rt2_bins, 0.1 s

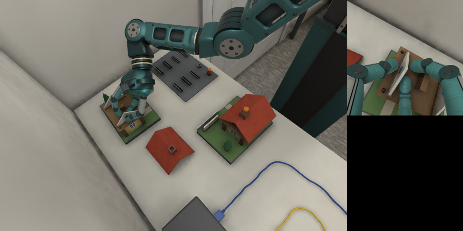R 507 -266 921, 70 11 -70, 11 -99 -5, 23, tips 0 -21 152, 16 9 152, -17 10 152. Base. Camera 493 116 1464, -17 -46 -87, -83 55 -13

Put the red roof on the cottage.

0 128 128 128 128 128 128 209 128 128 128 128 128 128 128 128 128 128 128 128
